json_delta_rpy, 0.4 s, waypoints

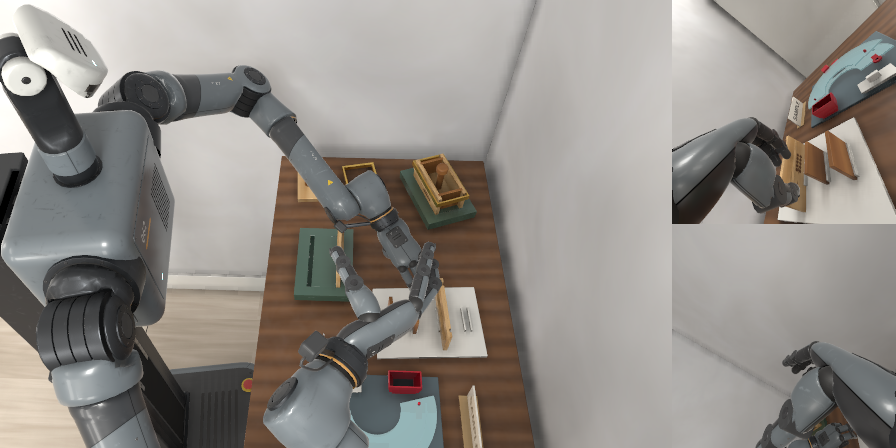R 467 -193 1443, 5 100 3, 99 -5 -10, 96, tips 17 -13 122, 29 106 124, 6 107 125, -18 107 121. L 596 44 985, 34 -13 -93, -33 91 -24, 34, tips 17 -22 123, 26 -72 125, 6 -72 125, -13 -40 66. Camera 364 -571 2024, 7 60 -80, 99 -11 0

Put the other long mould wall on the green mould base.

{"right": {"position": {"x": -0.1, "y": -0.3, "z": -0.3}}, "left": {"position": {"x": 34.3, "y": -24.7, "z": -5.2}, "rotation": {"roll": -3.2, "pitch": 10.1, "yaw": 25.4}, "thumb": {"thumb_x": 0.1, "thumb_y": 0.6, "thumb_z": 0.0}, "index": {"index_x": -0.2, "index_y": -0.1, "index_z": 0.0}, "middle": {"middle_x": 0.0, "middle_y": -0.1, "middle_z": 0.0}, "ring": {"ring_x": -0.2, "ring_y": 0.0, "ring_z": 0.1}}}
